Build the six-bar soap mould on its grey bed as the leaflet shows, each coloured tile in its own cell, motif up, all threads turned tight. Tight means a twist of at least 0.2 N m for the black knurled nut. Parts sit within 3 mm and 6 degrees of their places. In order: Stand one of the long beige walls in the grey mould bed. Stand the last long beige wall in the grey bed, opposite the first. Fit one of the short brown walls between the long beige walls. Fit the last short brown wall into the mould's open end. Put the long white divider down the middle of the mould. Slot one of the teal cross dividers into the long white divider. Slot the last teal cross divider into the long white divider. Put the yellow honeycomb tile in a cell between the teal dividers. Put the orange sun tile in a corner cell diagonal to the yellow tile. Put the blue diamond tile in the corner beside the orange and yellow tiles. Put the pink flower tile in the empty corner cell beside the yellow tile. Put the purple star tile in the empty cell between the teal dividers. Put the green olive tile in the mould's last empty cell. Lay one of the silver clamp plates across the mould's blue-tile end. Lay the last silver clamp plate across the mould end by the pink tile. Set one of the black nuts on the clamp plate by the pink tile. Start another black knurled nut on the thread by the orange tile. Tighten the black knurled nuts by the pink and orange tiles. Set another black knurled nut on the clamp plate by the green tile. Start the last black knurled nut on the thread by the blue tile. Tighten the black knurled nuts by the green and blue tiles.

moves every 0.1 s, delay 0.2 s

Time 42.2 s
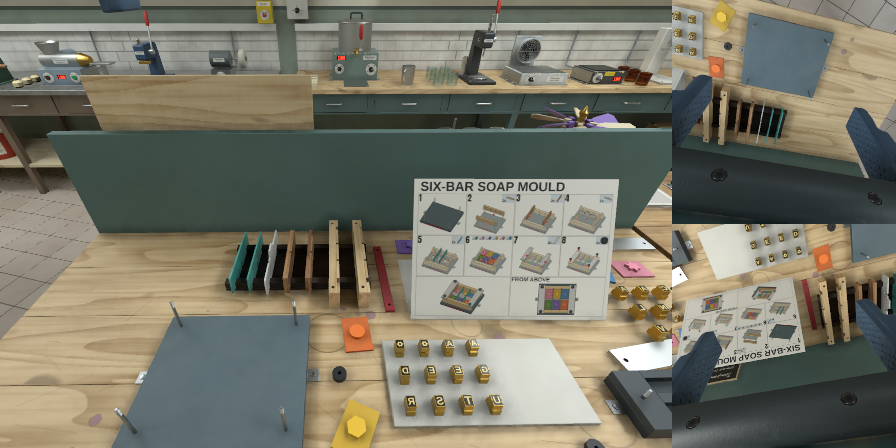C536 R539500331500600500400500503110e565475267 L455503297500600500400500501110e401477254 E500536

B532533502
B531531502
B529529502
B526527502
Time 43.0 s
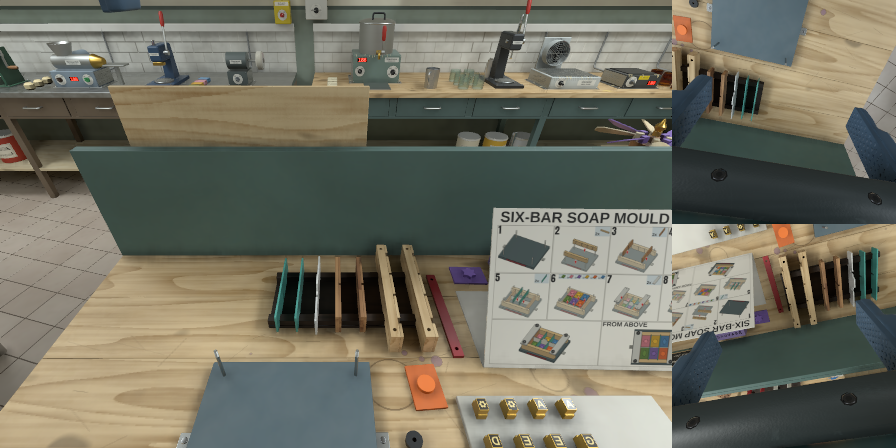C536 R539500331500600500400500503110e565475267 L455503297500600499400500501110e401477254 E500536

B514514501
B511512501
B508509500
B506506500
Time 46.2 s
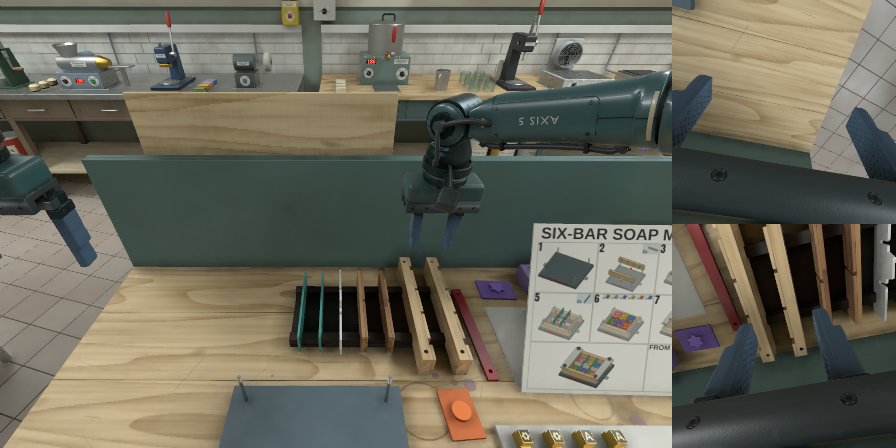C536 R538595357500600499400500503046e581517298 L405570324500600499400500502110e369520259 E500536

R499549511 L500500500501500500500
R500543507
R500534504
R500525502
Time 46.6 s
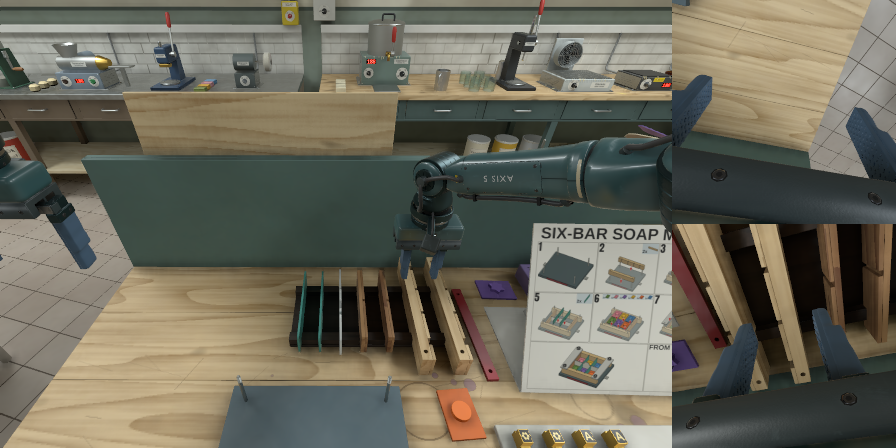C536 R538618362500600499400500503046e576532303 L404571325500600500400500502110e368521259 E500536

R500517501
R500510500e501510500
R500504500e502507500
hold
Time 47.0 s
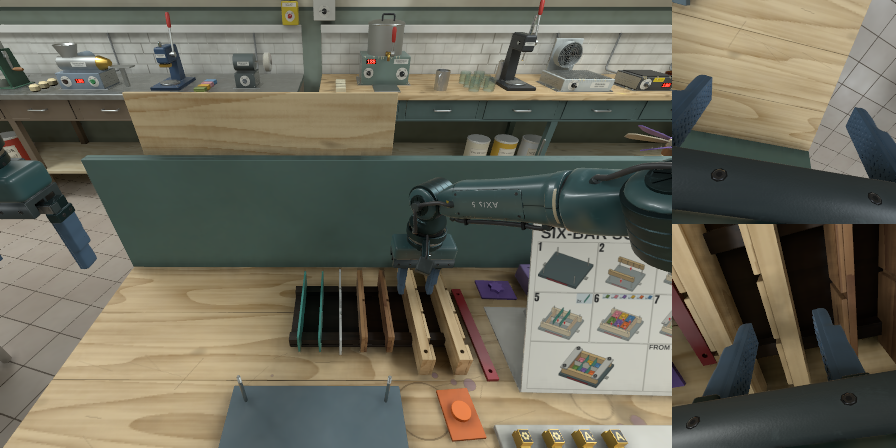C536 R538628362500600500400500503046e573540305 L404571325500600500400500502110e368521259 E500536

hold
hold
R501503499
R502506498
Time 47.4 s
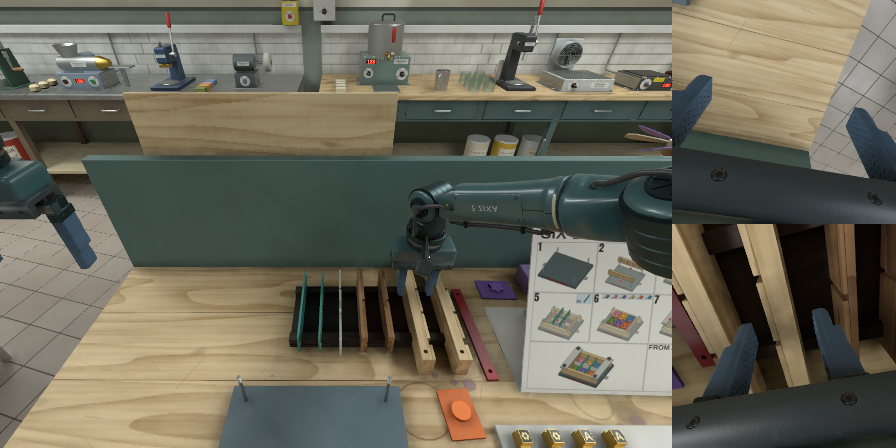C536 R538628362500600500400500503046e574541305 L404571325500600500400500502110e368521259 E500536

R502510497
R501513497
R501514498
R500513500
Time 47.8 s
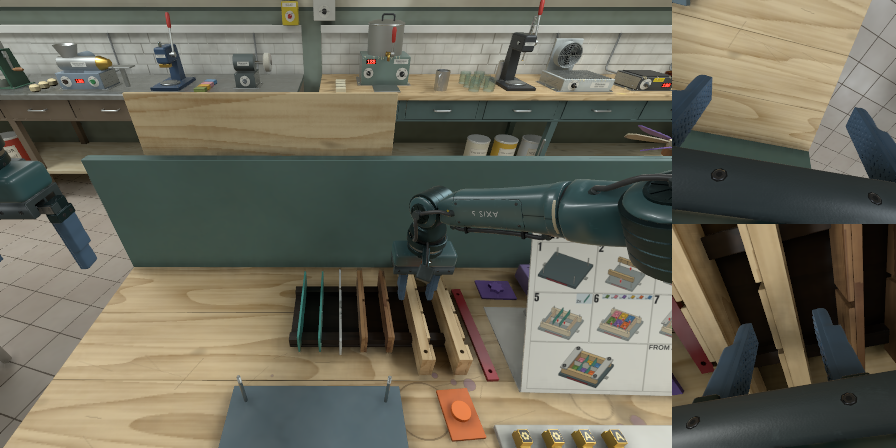C536 R539631361500600500400500503046e574542305 L404571325500600500400500502110e368521259 E500536

R500513500499499500500
R500512500
R500509500500500500500
R500505500
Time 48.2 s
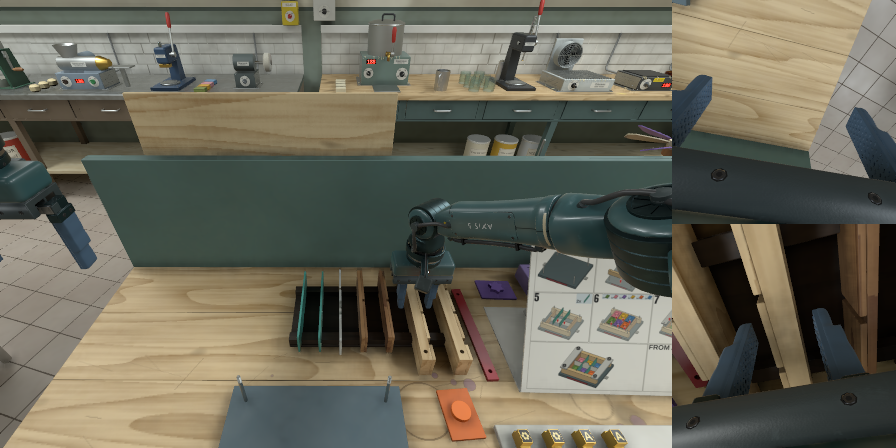C536 R539637361500600499400500502046e573546305 L404571325500600500400500502110e368521259 E500536

R500502501
hold
hold
R500500499500500500460
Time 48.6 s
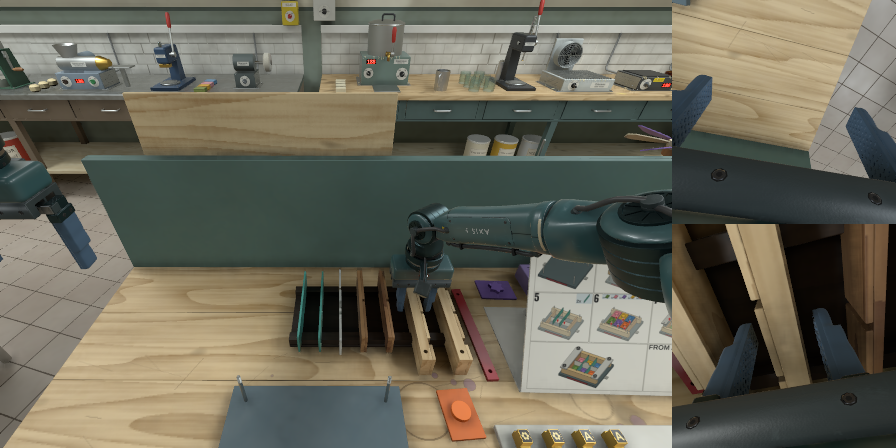C536 R539639361500600499400500503046e572548305 L404571325500600500400500502110e368521259 E500536

R500500499500500500460
R500500500500500500460
R500500501500500500467
hold
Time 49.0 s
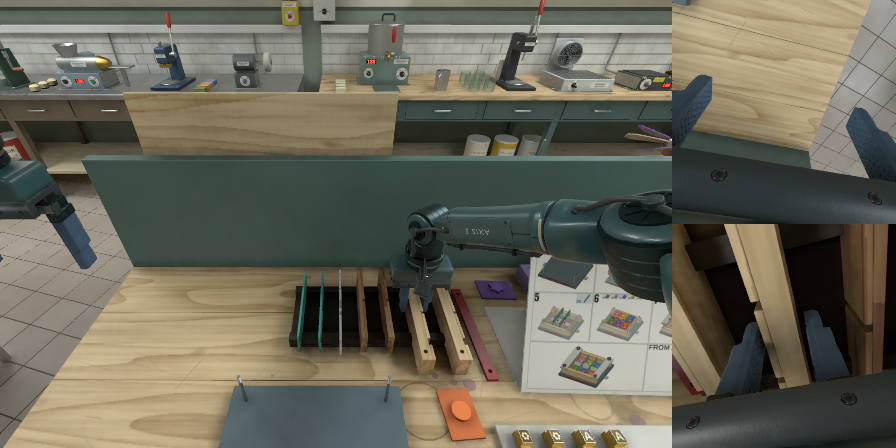C536 R539639361500600499400500503028e572548305 L404571325500600500400500502110e368521259 E500536

R500500500
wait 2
R500495500
R500489500
R500479500
R500471500
